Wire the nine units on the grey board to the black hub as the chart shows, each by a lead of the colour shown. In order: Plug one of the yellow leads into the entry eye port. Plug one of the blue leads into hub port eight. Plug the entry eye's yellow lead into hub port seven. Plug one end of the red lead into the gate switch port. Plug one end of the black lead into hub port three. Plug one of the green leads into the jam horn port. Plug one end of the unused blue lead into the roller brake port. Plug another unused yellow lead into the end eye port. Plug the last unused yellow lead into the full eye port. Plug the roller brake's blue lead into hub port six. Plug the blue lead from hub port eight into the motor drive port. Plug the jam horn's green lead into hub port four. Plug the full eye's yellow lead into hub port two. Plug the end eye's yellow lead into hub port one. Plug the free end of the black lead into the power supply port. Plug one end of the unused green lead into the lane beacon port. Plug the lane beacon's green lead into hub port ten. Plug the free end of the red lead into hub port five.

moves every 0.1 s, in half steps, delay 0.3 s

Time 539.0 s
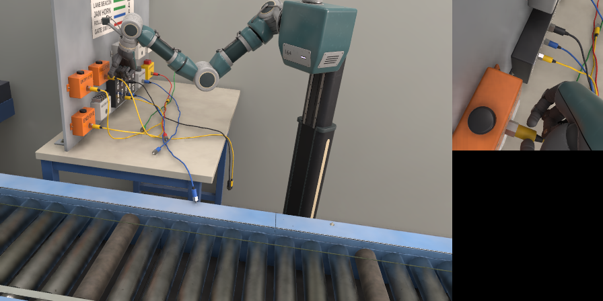C525 R406607613457582462512547588009t515531606i517565608m507545563r490543556l478542551e492602626

R510492503t502500501m500498508r500499504l500499504
Rm500500506r500497504l500499503
Rr500498504l500499504
Ri500500499m500501502l501499504
hold
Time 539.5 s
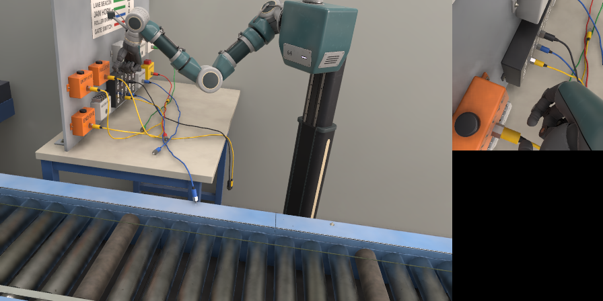C525 R409603614457582462512547588009t517530606i518564608m507543572r490541561l478540555e495602616

Rm500500501r500501501
Rr500501501
Rr500501501
hold
hold
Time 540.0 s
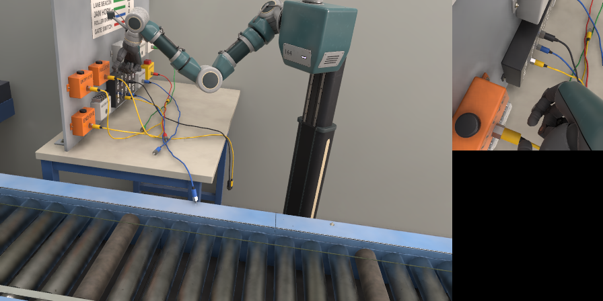C525 R409603614457582462512547588009t517530607i518564607m507544574r490540565l479539559e495602616

hold
hold
hold
hold
hold
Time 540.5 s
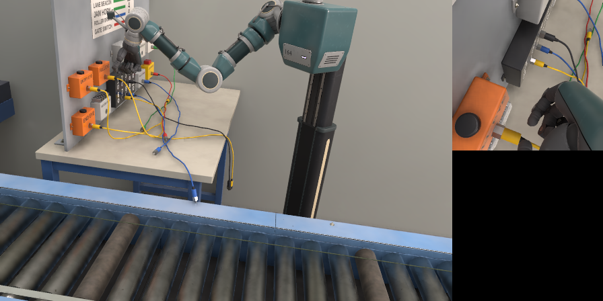C525 R409603614457582462512547588009t517530606i518564607m507544574r490540566l479539559e495602616

hold
hold
hold
hold
hold
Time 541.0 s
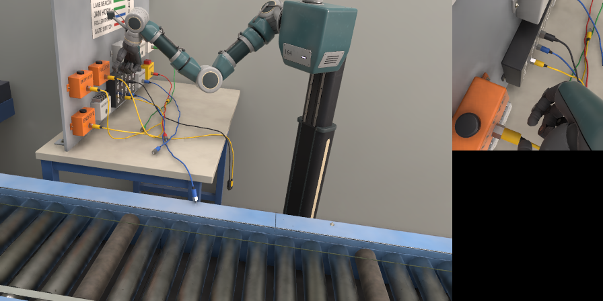C525 R409603614457582462512547588009t517530606i518564607m507544574r490540566l479539559e495602616

hold
hold
hold
hold
hold
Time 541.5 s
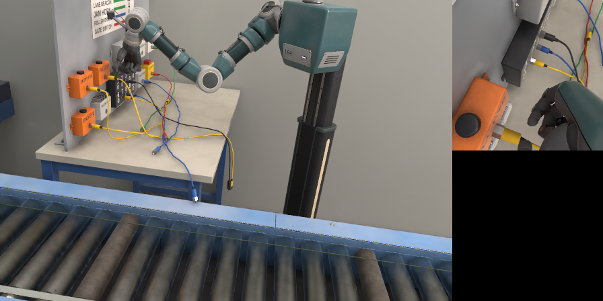C525 R409603614457582462512547588009t517530607i518564607m507544574r490540566l479539559e495602616

hold
hold
hold
hold
hold
